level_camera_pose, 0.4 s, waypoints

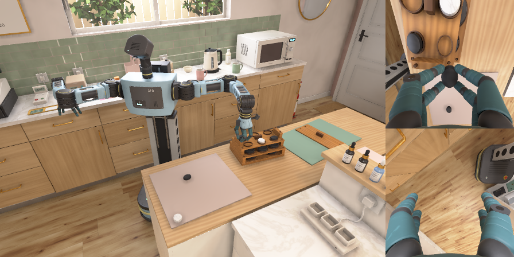R -875 735 1392, 0 100 0, 99 0 -17, 112, tips 19 -66 131, 19 66 131, -19 66 131, -19 -66 131. L 248 739 1038, -1 100 -1, 38 0 -92, 16, tips 19 16 130, 19 -16 130, -19 -16 130, -19 16 130. Base. Camera 916, -2 54 84, 100 4 0
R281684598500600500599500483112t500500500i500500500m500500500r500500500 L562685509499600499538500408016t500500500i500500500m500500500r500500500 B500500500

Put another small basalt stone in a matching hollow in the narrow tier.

L572692518500600500528500404001t500488495i500519491m500519491r500480491
